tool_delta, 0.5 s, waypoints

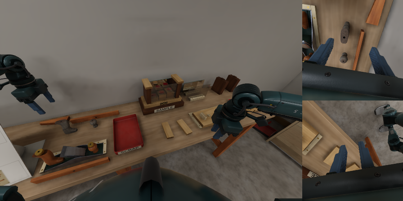R 282 397 239, -1 100 1, -21 1 -98, 25. L -517 347 359, 0 100 -1, -20 2 98, 76. Base. Head 0 41. Camera 550, 0 66 75, 100 0 0

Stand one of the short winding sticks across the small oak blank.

R500500500499500514500 L535555596499500499500
